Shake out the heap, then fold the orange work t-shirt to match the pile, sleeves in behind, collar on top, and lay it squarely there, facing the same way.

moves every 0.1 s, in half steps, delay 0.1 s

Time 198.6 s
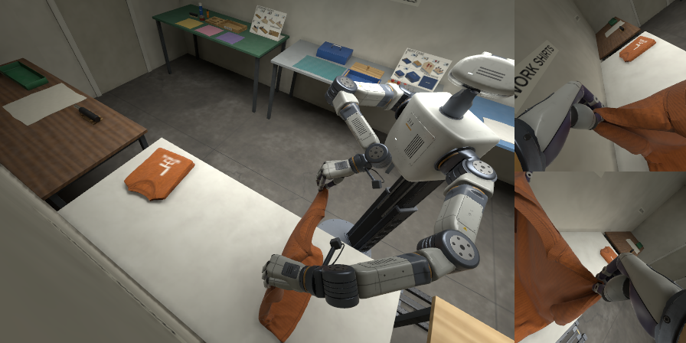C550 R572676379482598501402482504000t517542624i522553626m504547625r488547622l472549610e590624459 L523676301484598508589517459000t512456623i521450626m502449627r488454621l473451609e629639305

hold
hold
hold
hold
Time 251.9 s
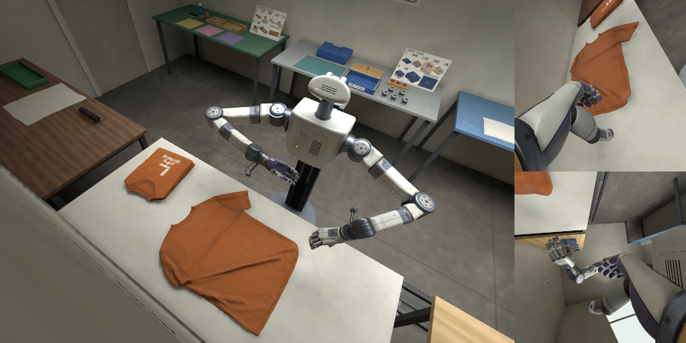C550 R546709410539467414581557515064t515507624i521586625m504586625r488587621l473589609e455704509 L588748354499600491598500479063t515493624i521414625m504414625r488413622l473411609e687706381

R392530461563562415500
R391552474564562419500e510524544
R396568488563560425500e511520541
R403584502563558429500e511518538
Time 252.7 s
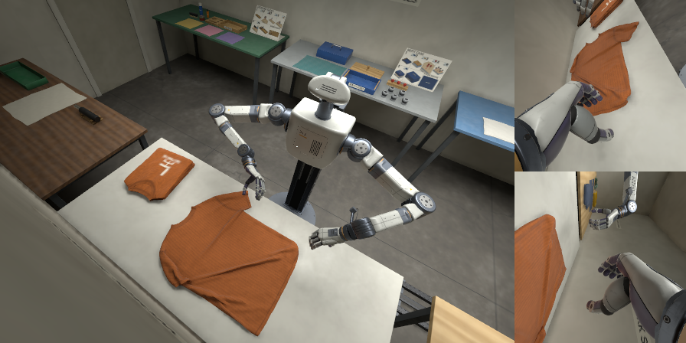C550 R506736406468552421583475450064t515507624i521586625m504586625r488587621l473589609e458710525 L588748354499600491598500479063t515493624i521414625m504414625r488413622l473411609e687706381

R464586558555544449500e509502528
R474578563552538456500e508498526
R486568562547534462500e507500522
R492558560543530467500e505496518
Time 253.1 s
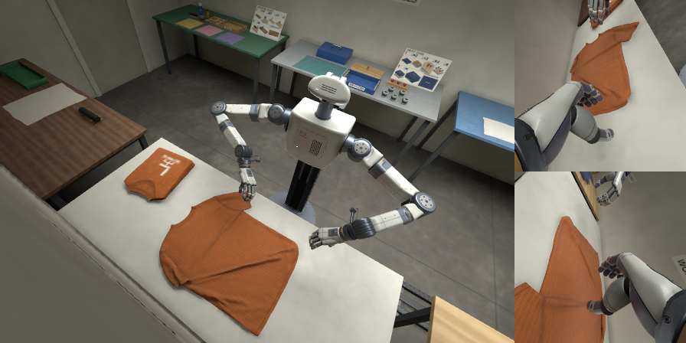C550 R500754419472585455556476421064t515507624i521586625m504586625r488587621l473589609e460710531 L588748354499600491598500479063t515493624i521414625m504414625r488413622l473411609e687706381

R497548557538528470500e506496516
R501538552534522475500e504496514
R504532545529518478500e505500511
R504524538524516482500
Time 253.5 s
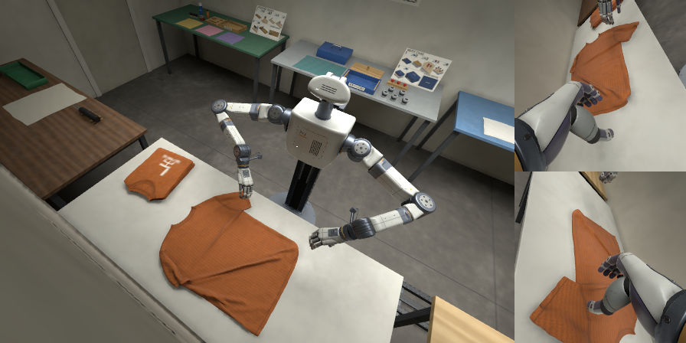C550 R499763431484597482537489408064t515507624i521586625m504586625r488587621l473589609e461710534 L588748354499600491598499479063t515493624i521414625m504414625r488413622l473411609e687706381

R504518528520512487500
R504512521513508491500
R502506511507504496500
hold
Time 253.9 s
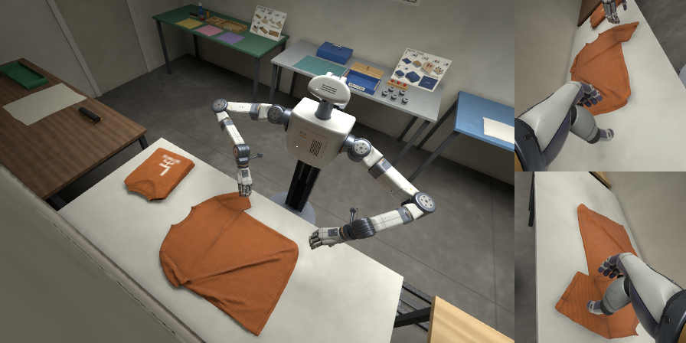C550 R500767437492600495530498405064t515507624i521586625m504586625r488587621l473589609e461709536 L588748354499600491598499479063t515493624i521414625m504414625r488413622l473411609e687706381

R500500500502500499500
R500500500
hold
hold
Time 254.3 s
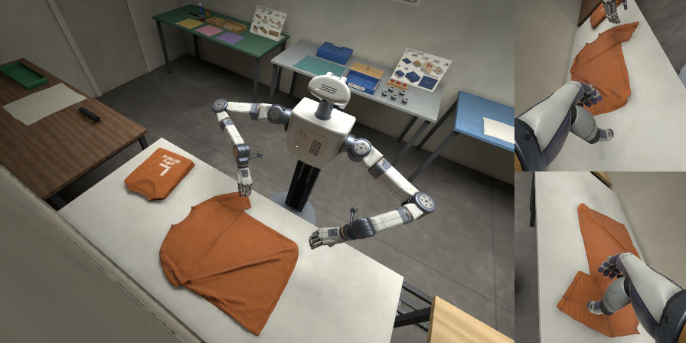C550 R500767437492600496530498404064t515507624i521586625m504586625r488587621l473589609e461709536 L588748354499600491598499479063t515493624i521414625m504414625r488413622l473411609e687706381

L490506507500502500500
R500502500 L477512516500506500500
R502506499 L463520524500508500500
R502508499 L458524528500510500500
R502512499 L455530530500512500500
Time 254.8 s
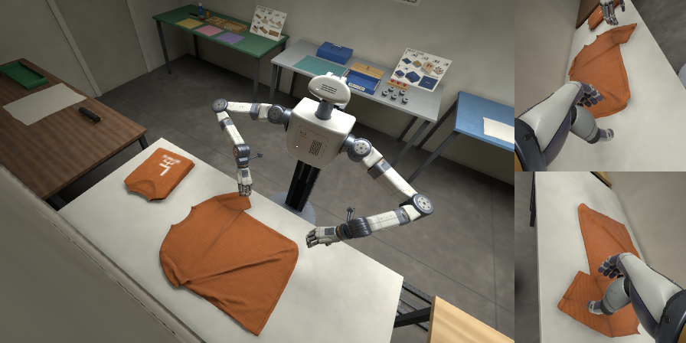C550 R501767437492600496530498404064t515507624i521586625m504586625r488587621l473589609e461709536 L584750357498600491597499476063t515493624i521414625m504414625r488413622l473411609e684708380

R502514499 L452536532500514500500
R502518499 L452540532500514500500
R500520500 L452544532500514500500
R500526500 L453548531501514502500
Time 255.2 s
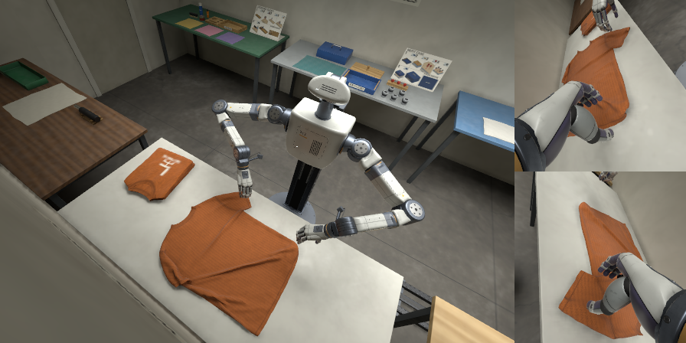C550 R501770437492600496530498404064t515507624i521586625m504586625r488587621l473589609e461711535 L575757363498600491595499467063t515493624i521414625m504414625r488413622l473411609e677714376

R500530500 L458552530501516502500
R502532499 L462554525498516501500
R502532499 L467556522500516500500
R502534499 L472556519500516500500
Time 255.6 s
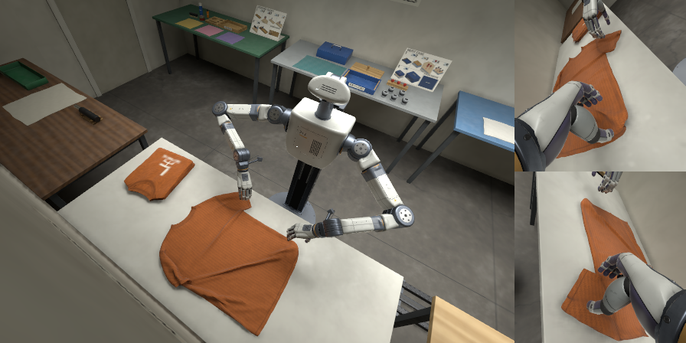C550 R501776437492600496530498404064t515507624i521586625m504586625r488587621l473589609e462713535 L566767368497600492591500458063t515493624i521414625m504414625r488413622l473411609e669721375

R500534500 L478558517500516500500e473524499
R501536502 L482558512
R500538500 L487558509
R500540500 L490556507501502502500
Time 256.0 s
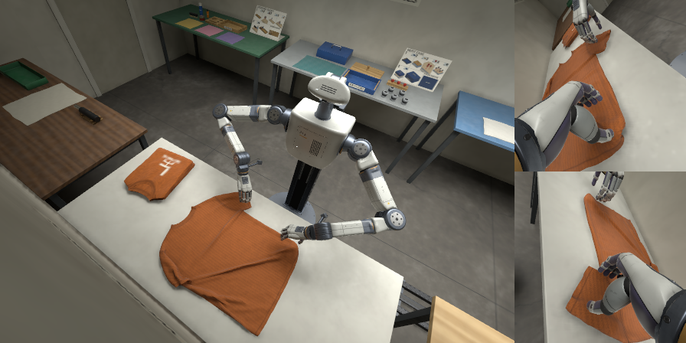C550 R501782437492600496530498404064t515507624i521586625m504586625r488587621l473589609e462716534 L562778371496600492586499449063t515493624i521414625m504414625r488413622l473411609e663727374

R500542500 L493556507
R500540500 L495550503
R500536500 L495544503
R500524500 L497530499
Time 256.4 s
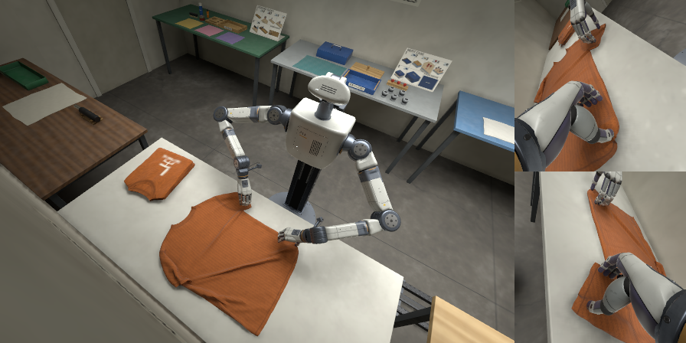C550 R501790437492600496530498405064t515507624i521586625m504586625r488587621l473589609e463720533 L560789373495600493586500448063t515493624i521414625m504414625r488413622l473411609e661732376

hold
hold
Rt502502500 L500504500
Li501499501
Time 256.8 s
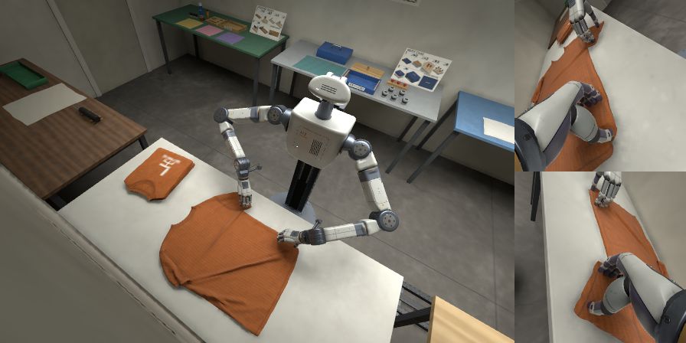C550 R501792436492600496530499405065t514506624i521586625m504586625r488587621l473589609e464722533 L560792373495600493586501449063t515492624i521414625m504414625r488413622l473411609e660733377

Rt501506500i500495500m500495500r500495500l500495500 Lt500495500i501506501m500505500r500505500l500506500
R499508498 L498504501
R499508496t501506500i500495500m500495500r500495500l500496500 L497504502t500495500i500504500m500505500r500505500l500505500
Rt501507500i500495500m500495500r500495500l500496500 L495506503t500495500i500504500m500505500r500505500l500505500
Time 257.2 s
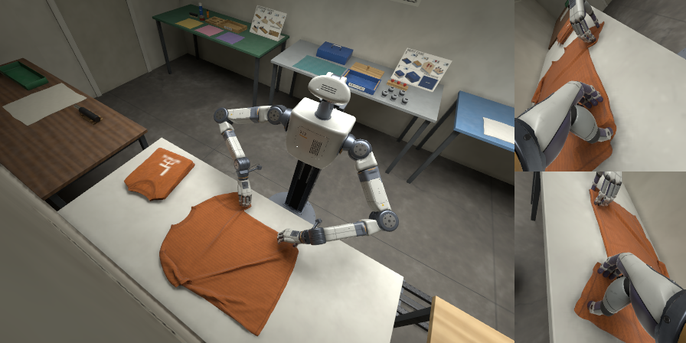C550 R501792437492600497530499404060t514507624i521582625m504582625r488583621l473584609e464722533 L559792373495600493586501449056t515489624i521418626m504418625r488417622l473417609e660733377

R500508493i500495500m500495500r500495500l500496500 L496506501499500498500i500504500m500505500r500505500l500505500
R500506493i500495500m500495500r500495500l500496500 L496504501t501496500i500505500m500505500r500505500l500505500
R500506493t502501501i500495500m500495500r500495500l500496500 L497504502t501496500i500505500m500505500r500505500l500505500
R500506493i500495500m500495500r500495500l500496500 L495506503t500496500i500505500m500505500r500505500l500505500
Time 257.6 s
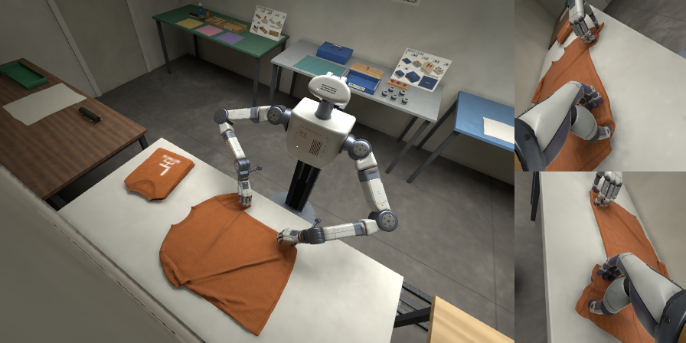C550 R502792435492600497530499404052t513509624i521576625m504576625r488577622l473579609e464723532 L558792374495600492586501449047t515485624i521421626m504424625r488423622l473423609e659733377

Ri500495500m500495500r500495500l500496500 L495506503t500496500i500506500m500505500r500505500l499505500
R501508494i500495500m500495500r500495500l500496500 L497506502t500496500i500506500m500505500r500505500l499505500
R501508494t502502500i500495500m500495500r500495500l500496500 L497506502t500496500i500506500m500505500r500505500l500505500
R500506493i500495500m500495500r500495500l500496500 L496506501t500496500i500506500m500505500r500505500l500505500
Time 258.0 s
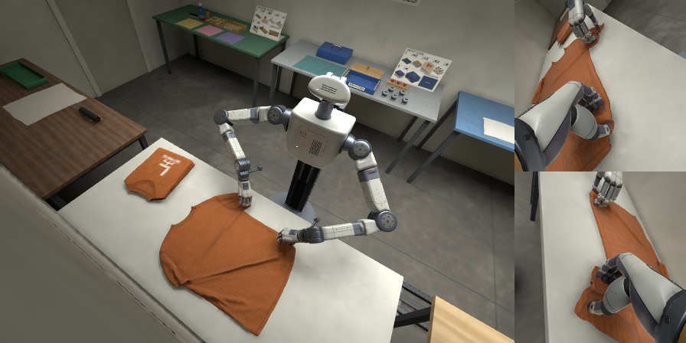C550 R502792434492600497530499404049t513506624i521570625m504569625r488570622l473574609e464723531 L557792374495600492586501449037t515481624i521427626m504431625r488430622l472430609e658734376

R500506493t502503500i500495500m500495500r500495500l500496500 L496506501t500495500i500506500m500505500r500505500l500505500
R500506493i501495500m500495500r500495500l500495500 L497506499t500495500i500506500m500505500r500505500l500505500
R501506494i501495500m500495500r500495500l500495500 L498506501t500495500i500506500m500505500r500505500l500505500
R501506494i500495500m500495500r500495500l500495500 L497506502t500495500i500506500m500505500r500505500l500505500
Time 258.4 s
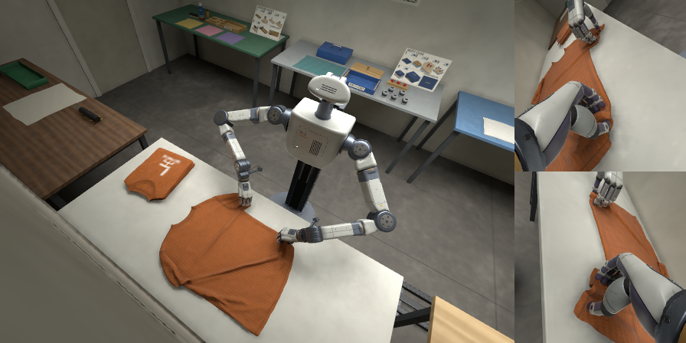C550 R502792433492600496530499404044t513505624i521564625m504563625r488564622l472568609e464724530 L556792375495600492586501449025t515476624i521433626m504437625r488436622l472436609e658734376

R501506494i500495500m500495500r500495500l500494500 L497506502t500495500i500506500m500505500r500505500l500505500
R500506493i500495500m500495500r500495500l500494500 L497506502t500494500i500507500m500505500r500506500l500505500
R501506494i500494500m500495500r500495500l500494500 L497506502t500494500i501507500m500505500r500506500l500505500
Ri500494500m500495500r500495500l500494500 Lt500494500i501507500m500505500r500506500l500505500
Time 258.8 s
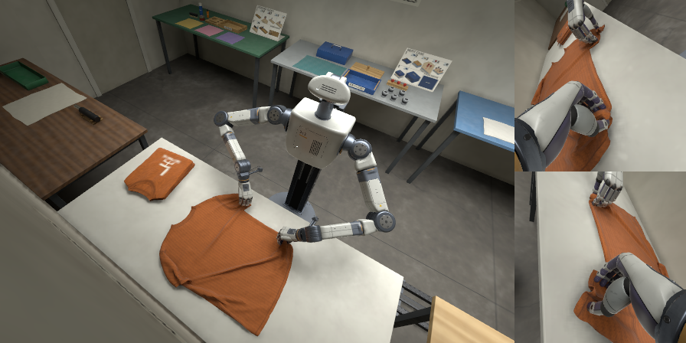C550 R503792432492600496530499404037t514505624i521558626m504556625r488557622l472561609e464725529 L555792375495600492586500449013t515470625i521440626m504443625r488443622l472443609e657734376

R499506498i500494500m500495500r500495500l500494500 Lt500494500i500507500m500505500r500506500l500505500
Ri500494500m500495500r500495500l500494500 Lt500493500i500508499m500506500r500506500l500505500
Ri500493499m500495500r500495500l500494500 Lt501492500i500509498m500506500r500505499l500505500
Rt501512500i500496498m500499499r500495500l501495500 Lt501493498i500506498m500502499
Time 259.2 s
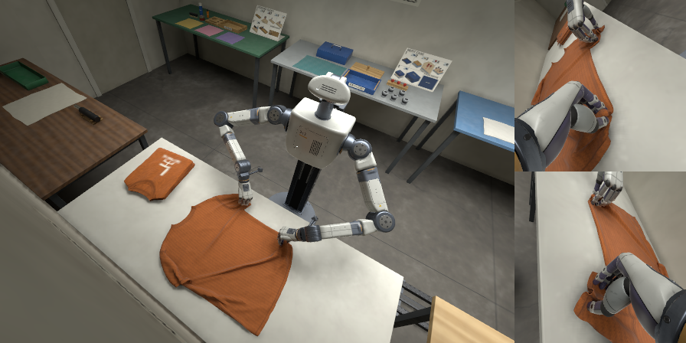C550 R503792432492600496530499404030t514506624i521552626m504550626r488551622l472553610e464725529 L555792376495600492586500449004t514467626i521447626m504448627r488451622l472449609e656734376

Rt502529497i499489496m501495497 Lt502477492i498514495m501507496
Rt504543491i498485493m501492495 Lt505463483i497520490m501511493r500501500
Rt505543486i497481490m501489495 Lt506457477i497525488m501514493
Rt505533487m500490496
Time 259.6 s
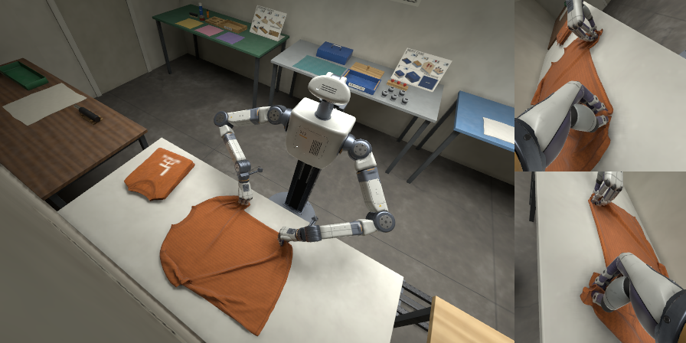C550 R503792432492600496530499404002t514527623i521543623m505546623r488547622l473549610e464725529 L555792376495600492586500449000t514464625i521450626m504449626r487452622l472451609e656734376

Rt505534486
Rt505535486m501491495
Rt505535485
Rt505535485
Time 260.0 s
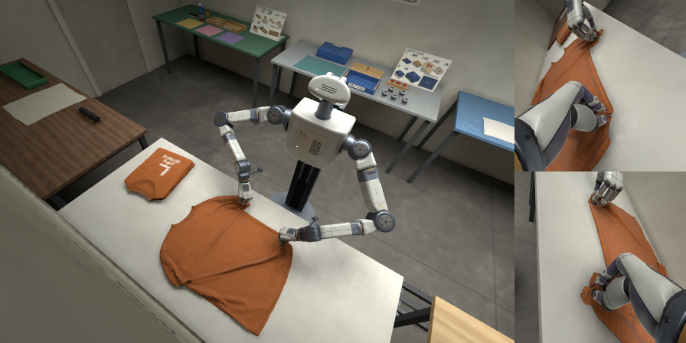C550 R503792432492600496530498405001t515529623i521544623m505546625r488547622l473549610e464725529 L555792376495600492586500449000t514464625i521450625m504449626r487452622l472451609e656734376

R500504500t505536485
R502496503500496500500 L504498502
R506484508502490499500 L508486504
R510476515502484499500 L511478509
R515472519503480498500t505535484 L512474514
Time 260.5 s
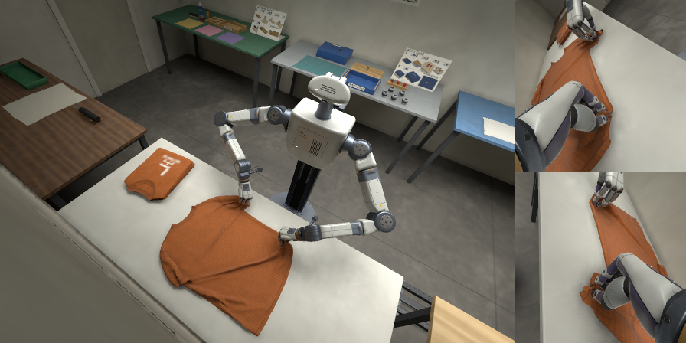C550 R503791433492600496532499405001t515530623i521545624m504546625r488547622l473549610e464724530 L556791376496600492586500449000t514464625i521450626m504449626r487452622l472451609e657734376

R518478524503478498500 L516480516
R520486527503478498500 L517488518
R521494532503478498500 L520496523
R524496537503478498500 L520500527
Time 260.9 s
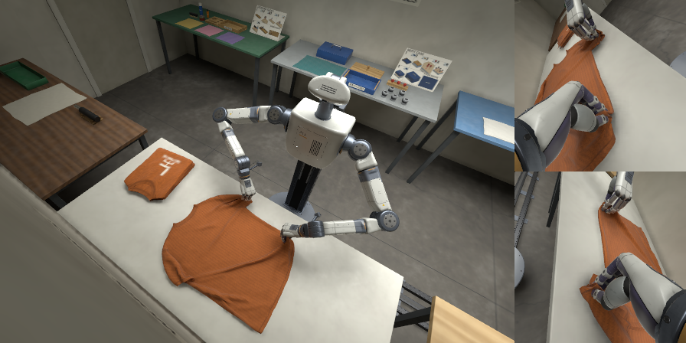C550 R506787437494600497545500411001t515530623i521545624m504546625r488547622l473549610e462719531 L558787379495600492586500449000t514464625i521450626m504449626r487452622l472451609e660732376

R527496540502478496500 L523500531
R530496542502476496500 L525498531
R532498544502476496500 L527498533
R532498544502476496500 L528498534
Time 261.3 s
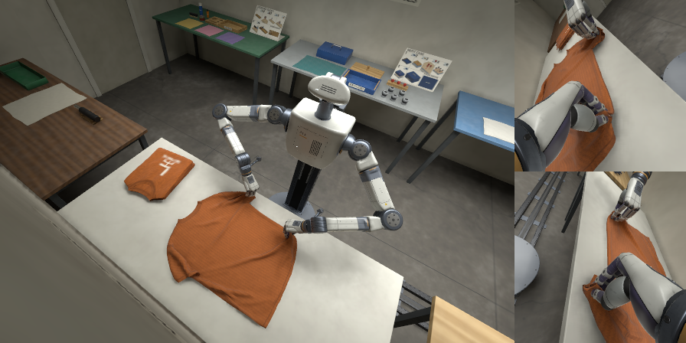C550 R511786445496600498558500419001t515530623i521545624m504546625r488547622l473549610e462715534 L563787384495600492586500449000t514464625i521450626m504449626r487452622l472451609e665731378

R531498547503478498500 L528500534e526488507
R533498546503478498500 L526500536
R530500545503480498500 L525500534
R530500542502480496500 L525500534
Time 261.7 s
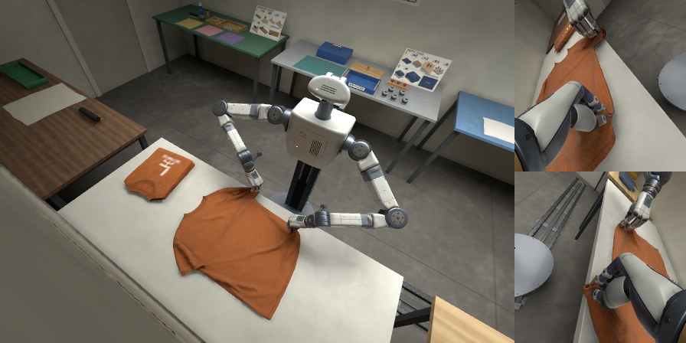C550 R517786454498600499570501429001t516530623i521545624m504546625r488547622l473549610e462712538 L568787391495600492586500449000t514464625i521450626m504449626r487452622l472451609e670729379

R527500540501484497500 L524500529
R525500534501486497500 L520500527
R516502523502490499500 L514500517
hold
